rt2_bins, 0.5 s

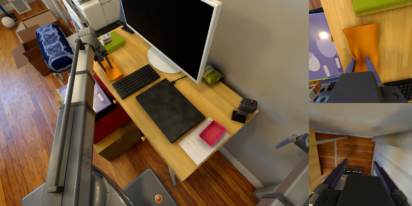R 731 -171 14, 0 0 -100, 0 -100 0, 80. L 399 740 14, 8 -1 -100, 99 -8 8, 30. Camera 247 7 717, 27 44 -86, 79 -61 -7

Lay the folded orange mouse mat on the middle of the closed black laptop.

0 128 128 128 128 128 128 0 130 128 128 128 123 128 201
